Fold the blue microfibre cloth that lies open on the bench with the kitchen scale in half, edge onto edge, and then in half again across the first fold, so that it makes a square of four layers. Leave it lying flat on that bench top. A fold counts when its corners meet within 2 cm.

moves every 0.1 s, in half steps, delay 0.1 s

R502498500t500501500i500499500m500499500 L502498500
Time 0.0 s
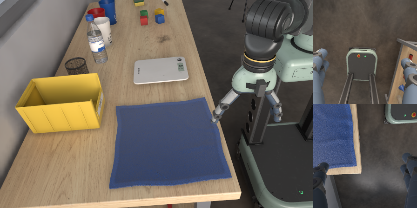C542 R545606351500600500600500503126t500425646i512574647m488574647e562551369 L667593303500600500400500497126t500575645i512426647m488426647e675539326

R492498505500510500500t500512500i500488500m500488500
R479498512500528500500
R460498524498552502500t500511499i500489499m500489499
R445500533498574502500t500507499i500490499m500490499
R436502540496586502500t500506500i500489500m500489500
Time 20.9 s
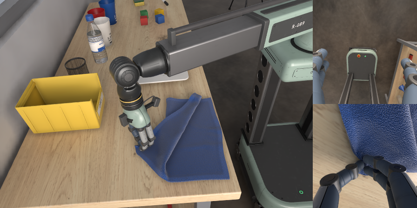C542 R477638360506599489565488425000t500490647i512505647m488505647e496577377 L667593303500600500400500497126t500575645i512426647m488426647e675539326

Rt500519490i500486493m500486493
Rt500530482i500480488m500479487
Rt500532480i500477487m500477486
Rt500524484i500481489m500481488
hold
R502498500m500482489
Rt500517489i500487492m500488492
Rt500499498i500503499m500505499
Rt500482502i500517501m500516501
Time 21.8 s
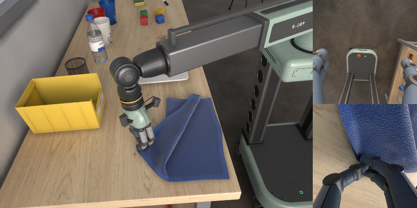C542 R477638360506599489565487425000t500498643i512500645m488498644e496577377 L667593303500600500400500497126t500575645i512426647m488426647e675539326

Rt500478502i500518501m500524502
Rt500474504i500524503m500522503
Rt500484502i500515502
Rt500491501i500508501
Rt500495501i500501500
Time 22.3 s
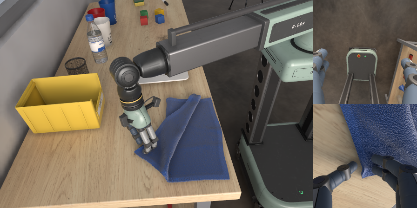C542 R477638360506599489565487425025t500478645i512520646m488520646e497577377 L667593303500600500400500497126t500575645i512426647m488426647e675539326

R500496502
R498492502
R496480504
R495466509500502500500t500500501
R493452511t500503500
R491446513
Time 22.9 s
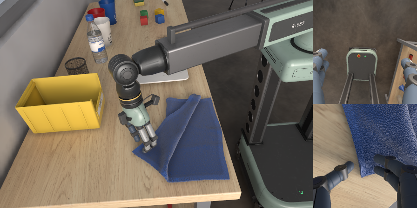C542 R477637360507599489565488425035t500472646i512524647m488524647e496575378 L667593303500600500400500497126t500575645i512426647m488426647e675539326

R493454511502524498500
R497470506505554493500t500502500
R498484502507580491500
R500490500509592491500
R502492500509596491500
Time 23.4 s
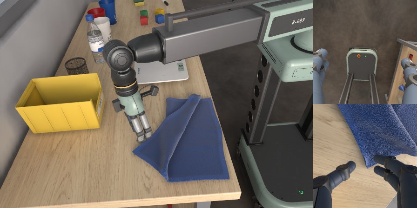C542 R475628363507599490544488411031t500475646i512524647m488524647e494568379 L667593303500600500400500497126t500575645i512426647m488426647e675539326

R502490500509598491500
R500490500507598491500
R500488500507598493500
R500488500507598493500
R502488500507598493500
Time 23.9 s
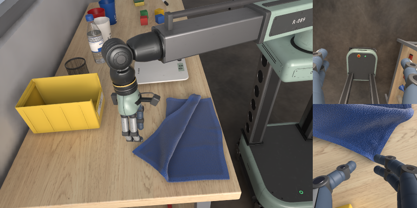C542 R475626363506599491473493404031t500476646i512524647m488524647e494567378 L667593303500600500400500497126t500575645i512426647m488426647e675539326

R502488500507598493500
R500490500507598493500
R500490502507598493500
R500490502507596493500
R502490502507596493500
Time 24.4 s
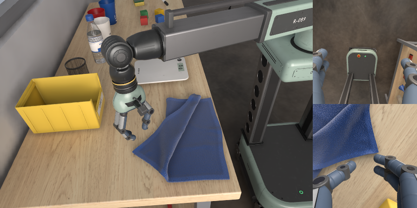C542 R475625363505600493415501447031t500476646i512524647m488524647e494566377 L667593303500600500400500497126t500575645i512426647m488426647e675539326

R502492500508598495500
R502494500508598495500
R500494500508598495500
R500498500508598495500
R500500500508598495500
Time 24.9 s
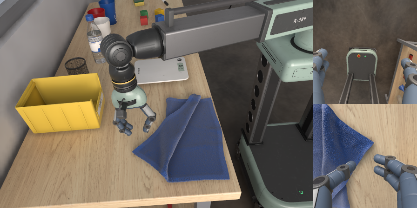C542 R475623363505600494401506516031t500476646i512524647m488524647e495564377 L667593303500600500400500497126t500575645i512426647m488426647e675539326

R502504500506588497500
R502506500504572498500
R502506500504548500500
hold
hold
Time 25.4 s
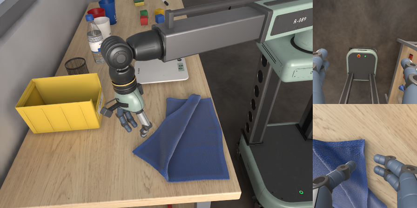C542 R474625363505600496428506569031t500476646i512524647m488524647e495565376 L667593303500600500400500497126t500575645i512426647m488426647e675539326

R502498500500502500500
hold
hold
R507518489500496500500
R510540479498494500500
R513554473498492500500
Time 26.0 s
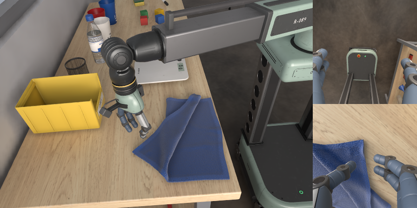C542 R474625363504600496431506572031t500476646i512524647m488524647e495566375 L667593303500600500400500497126t500575645i512426647m488426647e675539326

R512554475
R508544483500494500500
R505534493
R504522498500496502500
R502514500
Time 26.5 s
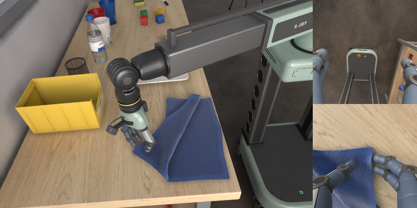C542 R476637358505600496427506569031t500476646i512524647m488524647e496576372 L667593303500600500400500497126t500575645i512426647m488426647e675539326

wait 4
R502502500
hold
Rt500499499
R502504500
hold
hold
R502502500
Rt500503500i500497500m500498500
Rt500507499i500495499m500495499
Ri500494499m500494499
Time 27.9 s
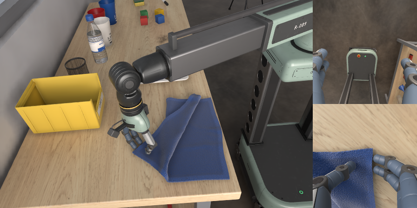C542 R476639358504600496427505568031t500475645i512523646m488523646e497577372 L667593303500600500400500497126t500575645i512426647m488426647e675539326

Rt500505499
hold
R504502500t500510497i500491498m500491498
R504502498t500520491i500484494m500484494
R506500495t500525488i500480492m500480492
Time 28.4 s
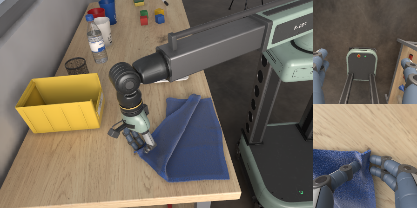C542 R476639358504600496427506568012t500485643i512514645m488514645e497578372 L667593303500600500400500497126t500575645i512426647m488426647e675539326

R506498495t500520490i500483493m500483493
R507498493
R509500493t500517491i500484493m500485494
R509500493
R509500493t500518491i500483493
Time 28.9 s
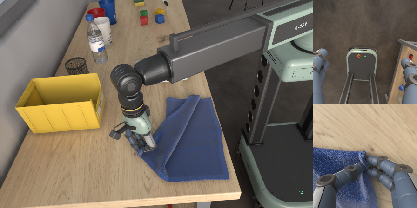C542 R478639357504600496427506568000t500493641i512509643m488508643e498578371 L667593303500600500400500497126t500575645i512426647m488426647e675539326

R507502493t500518490m500485493
R507502493
R507502493t500519490i500482492m500484493
R509502493
R509502493
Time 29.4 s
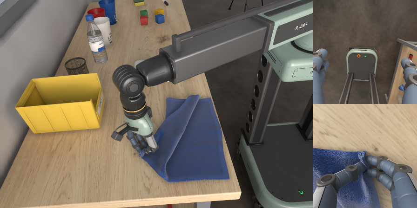C542 R479639356504600496427506568000t500493641i512509644m488508644e499578370 L667593303500600500400500497126t500575645i512426647m488426647e675539326

Rt500519489i500481492m500483492
R506502495
R504502498m500482492
Ri500481491
Rt500520488
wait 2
R508492497500498500500
R514484497500494502500
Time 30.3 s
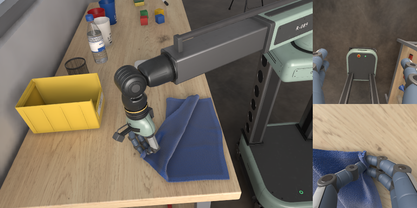C542 R480639355504600496427506568000t500493642i512509645m488508644e500578369 L667593303500600500400500497126t500575645i512426647m488426647e675539326

R522470494500490504500
R527460493501486506500i500480491
R533450491501484508500
R539446488501482510500m500482491
R543442488501482510500t500521488
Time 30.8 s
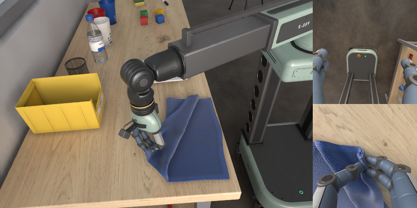C542 R484634354501600496422503562000t500493642i512509645m488507644e505573368 L667593303500600500400500497126t500575645i512426647m488426647e675539326

R547440487501480512500
R553440485503476512500
R559442484503474514500i500480490
R557454483503474514500m500482491
R547468487503480512500
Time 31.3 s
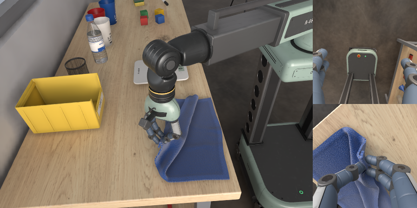C542 R494621351493600497413495549000t500493642i512509645m488507645e520563366 L667593303500600500400500497126t500575645i512426647m488426647e675539326

R529482491503486508500
hold
hold
hold
R518496494500494502500
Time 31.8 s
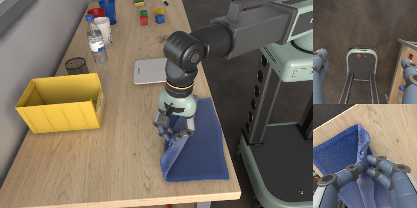C542 R500617349487599498409489540000t500493642i512509645m488507645e528560365 L667593303500600500400500497126t500575645i512426647m488426647e675539326

R533494489503488508500
R555500483505480512500
R568510479507474515500
R574528477508470517500
R576542477508468517500
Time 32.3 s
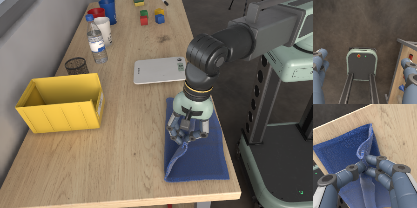C542 R509618346481598499406482528000t500493642i512509645m488507645e538561363 L667593303500600500400500497126t500575645i512426647m488426647e675539326

R570552479510470517500
R563556482509474515500
R555554483507478513500
R547550485507482511500
R537540488505486508500
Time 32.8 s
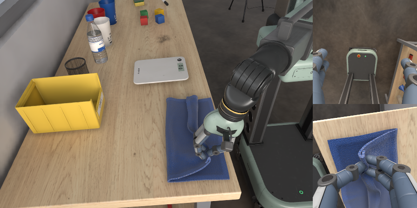C542 R522630342469595500405469507000t500493642i512509645m488507645e557571361 L667593303500600500400500497126t500575645i512426647m488426647e675539326

R526530494505490506500
R516516496
hold
R502500500500498500500
hold
